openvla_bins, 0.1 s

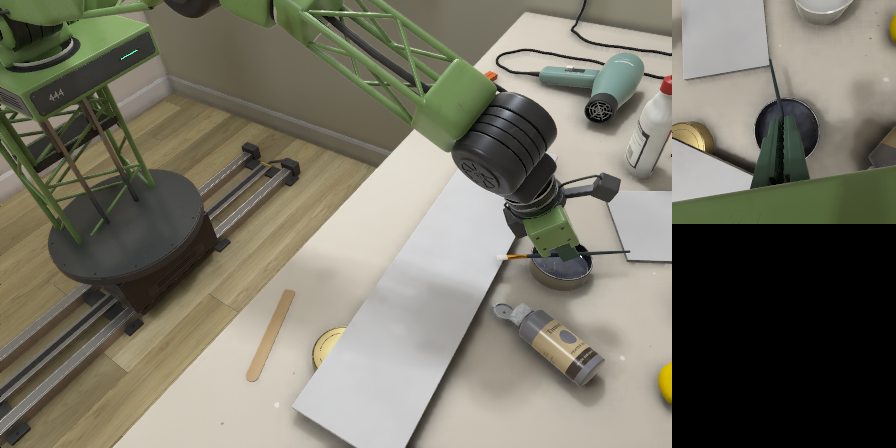R 334 44 710, 59 56 58, -1 72 -69, 4. Camera 603, -9 -69 -72

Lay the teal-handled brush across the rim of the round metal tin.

128 128 128 128 128 128 0
